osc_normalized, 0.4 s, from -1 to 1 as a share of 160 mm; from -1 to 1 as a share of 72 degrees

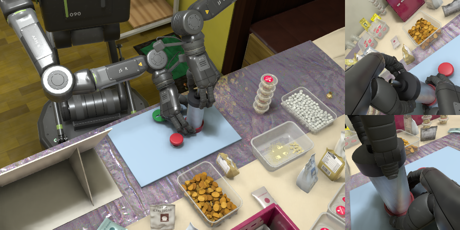R 494 249 28, 36 62 -69, 87 -49 1, 55, tips 15 12 124, 24 82 125, 7 82 125, -10 43 56, -22 42 51. L 496 253 146, 0 3 -100, -97 -24 -1, 52, tips 16 -13 124, 24 -81 125, 6 -80 125, -10 -43 56, -22 -42 51. Base. Camera 1321 -131 1139, -60 23 -77, 29 96 6

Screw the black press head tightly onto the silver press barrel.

[0.000, 0.000, 0.000, 0.000, 0.000, 0.000, 0.17, 0.000, 0.000, 0.000, 0.000, 0.000, 0.000, 0.000, 0.000, 0.000, 0.000, 0.000, 0.000, 0.000, 0.000, 0.000, -0.003, 0.000, -0.003, -0.005, 0.005, -0.511, 0.22, 0.000, 0.000, 0.000, 0.000, 0.000, 0.000, 0.000, 0.000, 0.000, 0.000, 0.000, 0.000, 0.000, 0.000, 0.000, 0.000, 0.000, 0.000]
